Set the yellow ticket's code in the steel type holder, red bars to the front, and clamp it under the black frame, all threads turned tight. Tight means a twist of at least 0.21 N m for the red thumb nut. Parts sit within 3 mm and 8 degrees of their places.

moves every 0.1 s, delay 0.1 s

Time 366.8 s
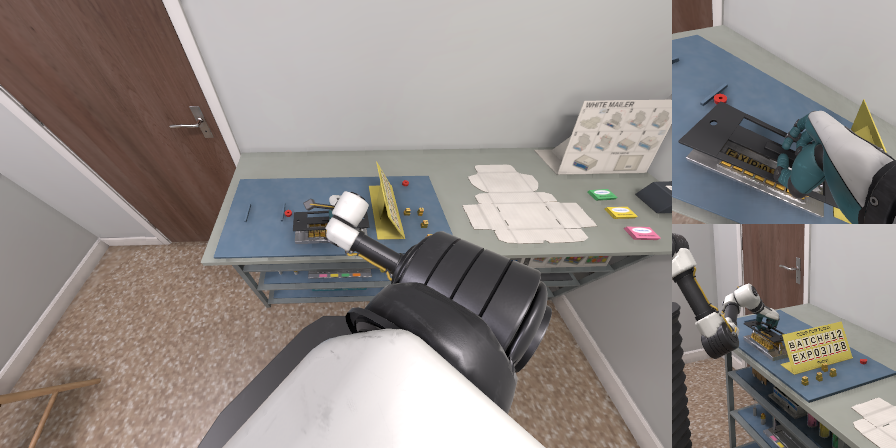C553 R496646369481598504500496600002t517535606i518557609m506545562r490543556l478542551e565615290 E454553

R499507499
R499504500
R499503500
hold
R499501499
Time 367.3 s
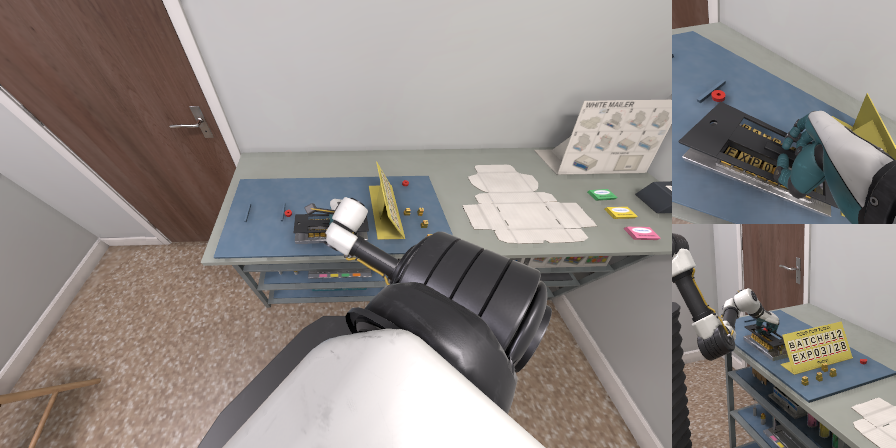C553 R496650369480598505502496600002t517535606i518557609m506545562r490543556l478542551e563616287 E454553

R499501499
hold
R499500500
R499500500
hold
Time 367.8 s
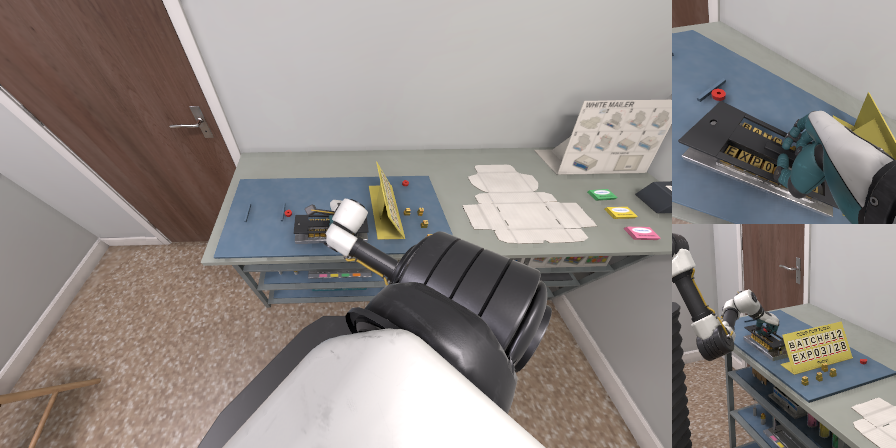C553 R496651369480598505502496600002t517535606i518557609m506545562r490543556l478542551e563616287 E454553

hold
hold
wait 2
R499502499
R499505499
R499506499
